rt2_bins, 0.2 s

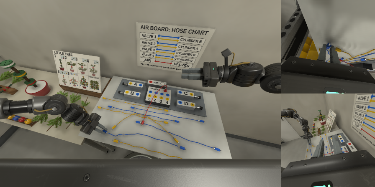R 476 -204 341, 33 90 -28, 94 -34 0, 27. L 309 225 27, -21 -58 -79, 95 -32 -1, 14. Base. Head 0 53. Camera 125 0 650, 61 0 -80, 0 -100 0

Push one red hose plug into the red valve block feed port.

0 128 128 128 128 128 128 192 128 129 124 128 128 128 254 128 128 128 128 128
